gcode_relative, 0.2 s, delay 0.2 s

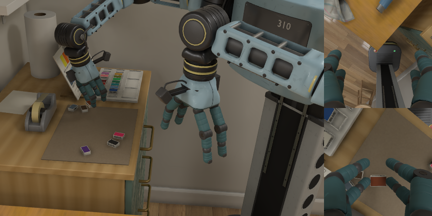R 388 -404 870, -30 2 -95, 4 100 1, 24, tips 19 -20 131, 19 20 131, -19 22 131, -19 -21 131. L 431 93 1027, 0 0 -100, 0 -100 0, 112, tips 19 66 131, 19 -66 131, -19 -66 131, -19 66 131. Base. Camera 872 551 1446, -54 -68 -49, -80 59 6

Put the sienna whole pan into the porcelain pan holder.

T1 G91 G1 X-33.9 Y-34.4 Z3.9 A0.0 B0.4 C6.9 S24.8
